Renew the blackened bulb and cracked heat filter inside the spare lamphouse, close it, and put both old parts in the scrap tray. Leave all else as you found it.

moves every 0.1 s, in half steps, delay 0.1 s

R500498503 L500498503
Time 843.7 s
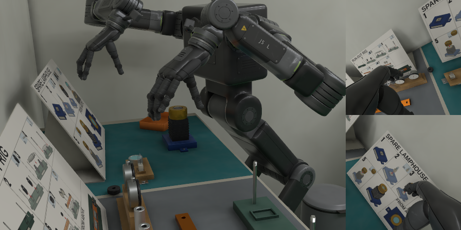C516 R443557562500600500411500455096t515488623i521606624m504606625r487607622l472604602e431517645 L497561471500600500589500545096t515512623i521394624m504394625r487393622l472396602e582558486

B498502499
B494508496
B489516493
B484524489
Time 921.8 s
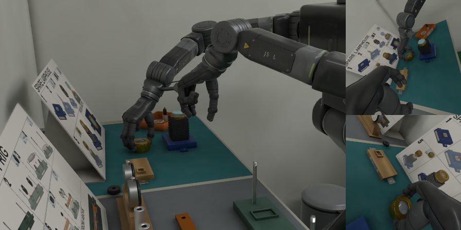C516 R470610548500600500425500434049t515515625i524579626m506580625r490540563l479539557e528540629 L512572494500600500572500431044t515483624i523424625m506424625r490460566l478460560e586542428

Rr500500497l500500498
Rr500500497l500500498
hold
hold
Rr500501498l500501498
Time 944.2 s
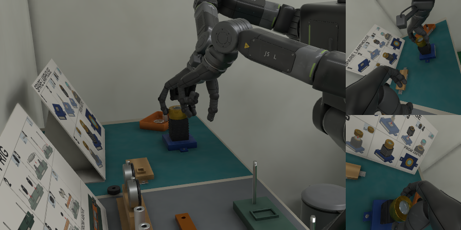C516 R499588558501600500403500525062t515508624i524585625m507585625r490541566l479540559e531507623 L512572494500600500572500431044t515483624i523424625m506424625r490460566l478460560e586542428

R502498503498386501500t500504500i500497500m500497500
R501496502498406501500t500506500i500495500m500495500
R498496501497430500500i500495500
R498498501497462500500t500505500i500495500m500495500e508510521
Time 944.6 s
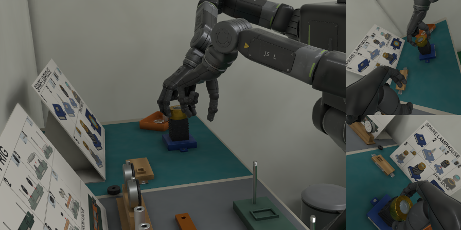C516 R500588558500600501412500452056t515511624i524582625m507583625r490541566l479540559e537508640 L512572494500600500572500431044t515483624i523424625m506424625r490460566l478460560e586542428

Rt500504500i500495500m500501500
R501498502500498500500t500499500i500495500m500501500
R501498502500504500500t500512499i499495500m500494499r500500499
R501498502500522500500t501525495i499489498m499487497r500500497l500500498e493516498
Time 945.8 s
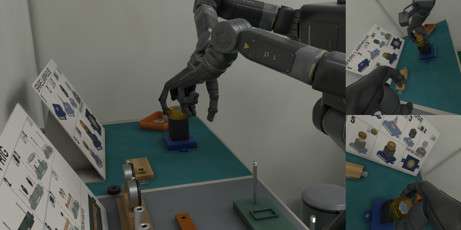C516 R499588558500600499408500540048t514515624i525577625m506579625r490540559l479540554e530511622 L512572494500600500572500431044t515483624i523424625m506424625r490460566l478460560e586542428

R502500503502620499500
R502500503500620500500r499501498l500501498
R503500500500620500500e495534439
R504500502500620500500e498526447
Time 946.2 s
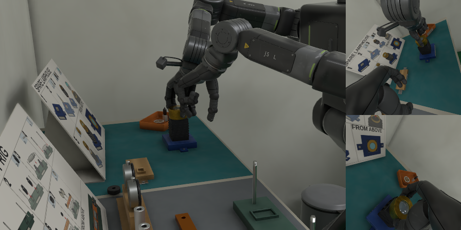C516 R499588558500600500467500594047t515516624i525577625m506579625r490541557l479540552e527515605 L512572494500600500572500431044t515483624i523424625m506424625r490460566l478460560e586542428

R503500500499620498500
R503500500499618498500
R501500502498618501500
R501500502498620501500
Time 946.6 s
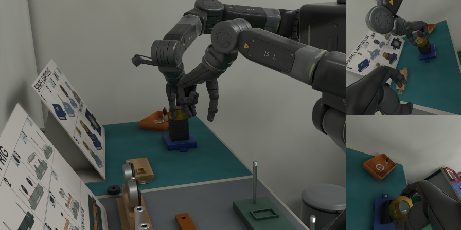C516 R499588558500600500546500589047t516516624i525578625m506579625r490542556l478541551e527521597 L512572494500600500572500431044t515483624i523424625m506424625r490460566l478460560e586542428

R501500502498620501500
R501502502497618500500e494514546
R501502502498620501500
R501500502498618501500
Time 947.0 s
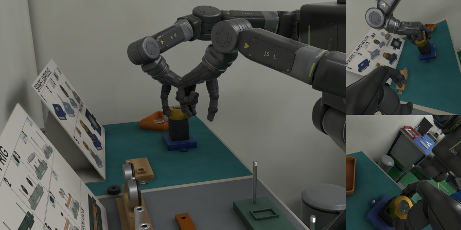C516 R499588558500600500596500527047t516516624i525578625m506579625r490542556l478541551e526526602 L512572494500600500572500431044t515483624i523424625m506424625r490460566l478460560e586542428

R501500502497614500500
R501500502497594500500
R500500500497572500500
R500500497498540501500
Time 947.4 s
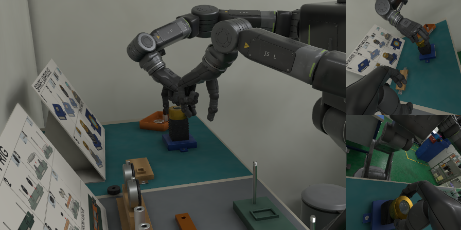C516 R499588558500600500589500454047t513516624i525577625m507579625r490542556l478541551e527526620 L512572494500600500572500431044t515483624i523424625m506424625r490460566l478460560e586542428

R500500497t508535490r500501500l500501500
hold
R500500497498502501500t510535490
hold
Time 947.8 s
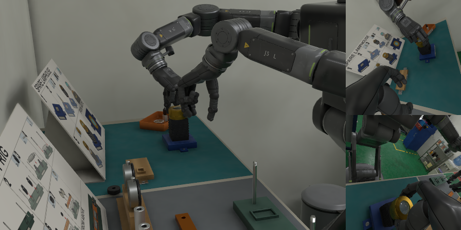C516 R499588558500600500580500439047t512516624i526577625m507579625r490542556l478542551e528525625 L512572494500600500572500431044t515483624i523424625m506424625r490460566l478460560e586542428

hold
Rt505518497i497491499m500491498
Rt499500500i499500500m500499500
Rt500499500i500501500m500501500
R500496500t500499500i500502500m500502500
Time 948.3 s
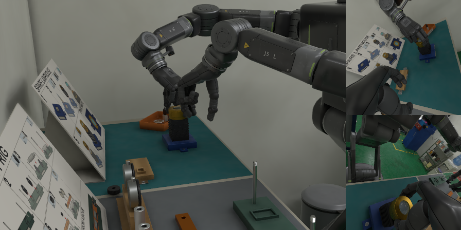C516 R499588558500600500579500439049t512514624i526577625m507579625r490543556l478542551e528525625 L512572494500600500572500431044t515483624i523424625m506424625r490460566l478460560e586542428

R500476500t500499500i500502500m500503500
R502450503
R509418509t501493500i499507500m500507500r500498502l500499501
R515400517t502489500i499512500m500512500r500499504l501498505
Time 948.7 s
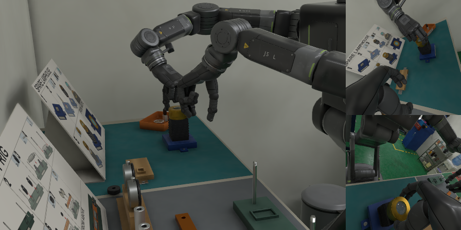C516 R499584558500600499579500439054t512512624i526580625m507582625r490543556l478542551e528523626 L512572494500600500572500431044t515483624i523424625m506424625r490460566l478460560e586542428

R520392525t502488500i499513500m499513500l500499503
R524398530i499508500m499508500r500499506l501499505
R522420526m500502500l501499504
R516446518m500499500r500499505e511470512
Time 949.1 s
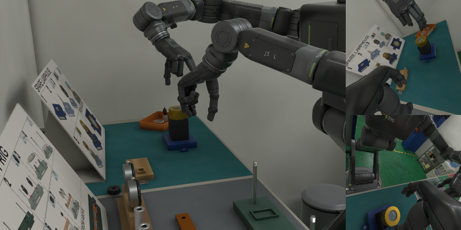C516 R502564562500600499579500439079t514500624i524594625m506595625r490541561l478540555e531514631 L512572494500600500572500431044t515483624i523424625m506424625r490460566l478460560e586542428

R510472510502498499500r500500502l500500502
Rr500500502l500500501
hold
hold
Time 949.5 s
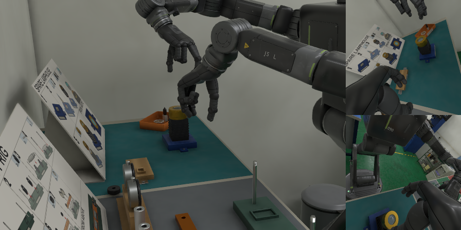C516 R504557564500600500579500439081t514499624i524594625m506594625r490540565l478539559e533510633 L512572494500600500572500431044t515483624i523424625m506424625r490460566l478460560e586542428

R501498502
hold
hold
hold
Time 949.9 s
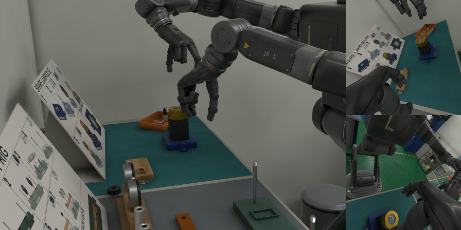C516 R504557564500600500579500439081t514499624i524594625m506594625r490540566l479539559e533510633 L512572494500600500572500431044t515483624i523424625m506424625r490460566l478460560e586542428

hold
hold
hold
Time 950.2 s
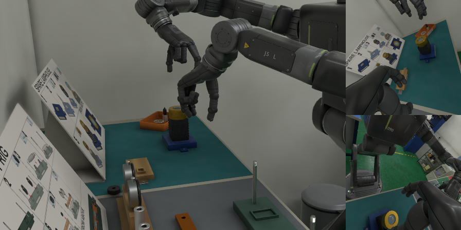C516 R504557564500600500579500439081t514499624i524594625m506594625r490540566l479539559e533510633 L512572494500600500572500431044t515483624i523424625m506424625r490460566l478460560e586542428

hold
hold
hold
hold
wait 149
done
